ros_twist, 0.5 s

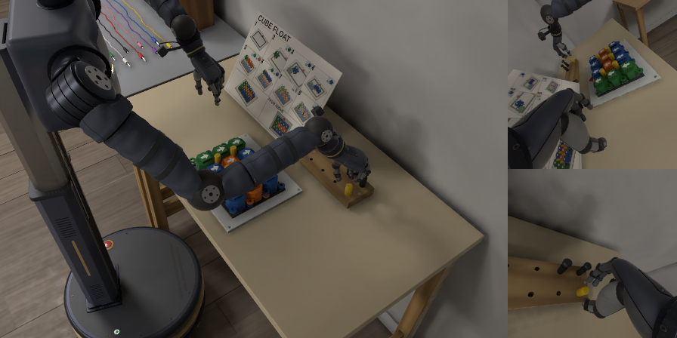R 682 -274 98, 0 1 -100, 98 -19 -1, 30, tips 15 24 124, 24 69 125, 7 69 125, -10 40 66, -21 39 59. L 386 138 128, 0 0 -100, -50 86 0, 41, tips 15 -8 125, 15 -85 125, 6 -43 74, -10 -40 66, -21 -39 60. Camera 187 -1048 1089, 19 65 -74, 96 -28 0

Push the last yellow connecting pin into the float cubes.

right_twist: {linear: {x: 0.014, y: -0.013, z: -0.005}, angular: {x: 0.01, y: 0.00, z: -0.03}}
right_gripper: {position: 0.030}
right_thumb: {thumb_x: 0.000, thumb_y: 0.000, thumb_z: 0.000}
right_index: {index_x: 0.000, index_y: 0.000, index_z: 0.000}
right_middle: {middle_x: 0.000, middle_y: 0.000, middle_z: 0.000}
right_ring: {ring_x: 0.000, ring_y: 0.000, ring_z: 0.000}
right_little: {little_x: 0.000, little_y: 0.000, little_z: 0.000}
left_twist: {linear: {x: 0.000, y: 0.000, z: 0.000}, angular: {x: 0.00, y: 0.00, z: 0.00}}
left_gripper: {position: 0.041}
left_thumb: {thumb_x: 0.000, thumb_y: 0.000, thumb_z: 0.000}
left_index: {index_x: 0.000, index_y: 0.000, index_z: 0.000}
left_middle: {middle_x: 0.000, middle_y: 0.000, middle_z: 0.000}
left_ring: {ring_x: 0.000, ring_y: 0.000, ring_z: 0.000}
left_little: {little_x: 0.000, little_y: 0.000, little_z: 0.000}
